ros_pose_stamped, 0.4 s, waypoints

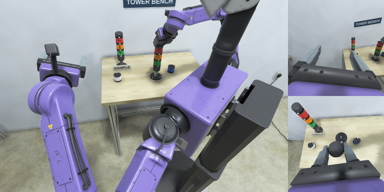R 422 -174 1137, 56 -27 -78, -44 -90 0, 48. L 424 329 1259, 83 -55 -7, -54 -77 -34, 94. Base. Camera -63 479 1541, 46 -52 -72, -72 -69 3
right_pose: {position: {x: 0.4215, y: -0.1744, z: 1.1368}, orientation: {x: 0.920, y: -0.211, z: 0.323, w: 0.074}}
right_gripper: {position: 0.0483}
left_pose: {position: {x: 0.4237, y: 0.3294, z: 1.2588}, orientation: {x: 0.653, y: -0.330, z: 0.677, w: 0.083}}
left_gripper: {position: 0.0940}
base: {forward: 0.0000, left: 0.0000, turn_left: 0.000}

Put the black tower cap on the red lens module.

right_pose: {position: {x: 0.4551, y: -0.2155, z: 1.1312}, orientation: {x: 0.920, y: -0.209, z: 0.323, w: 0.073}}
right_gripper: {position: 0.0341}
left_pose: {position: {x: 0.4237, y: 0.3291, z: 1.2589}, orientation: {x: 0.653, y: -0.330, z: 0.677, w: 0.083}}
base: {forward: 0.0004, left: 0.0000, turn_left: 0.000}
